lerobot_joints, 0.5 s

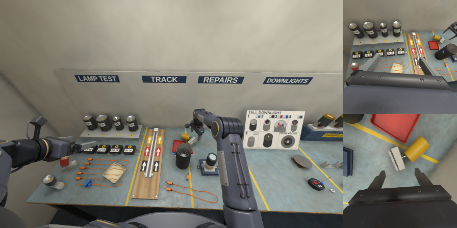R joints -9 64 -15 56 -9 58 70, 653 -185 86, 7 -2 -100, 89 45 6, 82. L joints 79 -26 22 116 51 62 89, 358 383 382, 73 -16 -67, -21 -98 0, 110. Torso joints 528. Base. Camera 59 1 774, 78 0 -63, 0 -100 0
{"right_j1.pos": -9.1, "right_j2.pos": 64.0, "right_j3.pos": -15.5, "right_j4.pos": 55.7, "right_j5.pos": -8.6, "right_j6.pos": 58.0, "right_j7.pos": 69.6, "right_grip.pos": 75, "left_j1.pos": 78.8, "left_j2.pos": -25.6, "left_j3.pos": 22.4, "left_j4.pos": 116.3, "left_j5.pos": 50.8, "left_j6.pos": 61.6, "left_j7.pos": 88.8, "left_grip.pos": 100, "t1.pos": 528.5, "forward.pos": 0.0, "left.pos": 0.0, "turn_left.pos": 0.0}

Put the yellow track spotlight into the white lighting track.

{"right_j1.pos": -8.7, "right_j2.pos": 64.1, "right_j3.pos": -13.9, "right_j4.pos": 57.9, "right_j5.pos": -12.8, "right_j6.pos": 53.9, "right_j7.pos": 58.0, "right_grip.pos": 75, "left_j1.pos": 78.8, "left_j2.pos": -25.6, "left_j3.pos": 22.4, "left_j4.pos": 116.3, "left_j5.pos": 50.8, "left_j6.pos": 61.6, "left_j7.pos": 88.8, "left_grip.pos": 100, "t1.pos": 528.5, "forward.pos": -0.1, "left.pos": -0.2, "turn_left.pos": 0.0}
